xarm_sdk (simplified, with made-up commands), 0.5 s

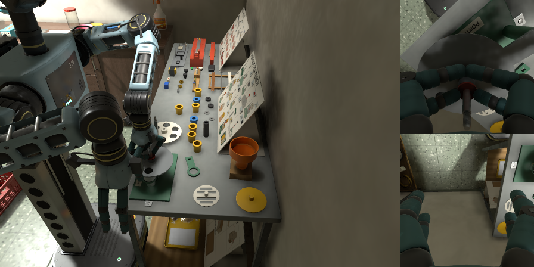R 404 -401 1147, 0 0 -100, 0 100 0, 112, tips 19 -66 131, 19 66 131, -19 66 131, -19 -66 131. L 366 -89 973, 0 2 -100, 61 79 2, 0, tips 19 5 108, 19 -8 108, -19 -16 108, -19 16 108. Base. Camera 588 -749 1631, -5 77 -64, 100 6 0
right.set_servo_cartesian([403.9, -400.9, 1147.1, 180.0, 0.0, 179.8])
right.set_gripper_position(850)
right.move_thumb(18.6, -65.9, 131.1)
right.move_index(18.6, 65.8, 131.2)
right.move_middle(-18.6, 65.8, 131.2)
right.move_ring(-18.6, -65.8, 131.2)
left.set_servo_cartesian([366.1, -88.9, 973.3, 179.0, -1.0, 142.5])
left.set_gripper_position(0)
left.move_thumb(18.6, 4.7, 108.5)
left.move_index(18.6, -8.4, 108.3)
left.move_middle(-18.6, -16.4, 108.0)
left.move_ring(-18.6, 16.1, 108.0)
base.move(0.0, 0.0, 0.0)

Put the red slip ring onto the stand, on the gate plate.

right.set_servo_cartesian([403.8, -400.8, 1147.2, 180.0, 0.0, 179.8])
right.move_thumb(18.6, -65.8, 131.2)
right.move_index(18.6, 65.7, 131.2)
right.move_middle(-18.6, 65.7, 131.2)
right.move_ring(-18.6, -65.7, 131.2)
left.set_servo_cartesian([366.4, -89.2, 972.6, 179.0, -0.9, 142.5])
left.set_gripper_position(142)
left.move_thumb(18.6, 19.5, 109.5)
left.move_index(18.6, -20.4, 109.4)
left.move_middle(-18.6, -22.4, 109.0)
left.move_ring(-18.6, 22.1, 109.0)
